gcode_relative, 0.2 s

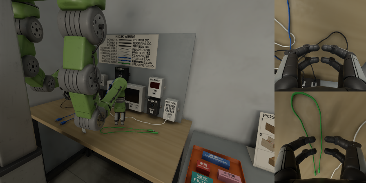R 396 -127 891, 3 -4 -100, 88 48 1, 21, tips 18 -18 131, 18 18 131, -18 18 131, -18 -18 131. L 423 398 922, 4 1 -100, -17 99 0, 3, tips 19 10 131, 18 -9 130, -18 -10 130, -18 9 131. Base. Camera -247 -581 1336, 85 46 -28, 49 -87 6

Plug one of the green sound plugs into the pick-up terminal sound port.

T1 G91 G1 X22.4 Y-46.2 Z5.0 A-0.2 B0.0 C-1.6 S20.7
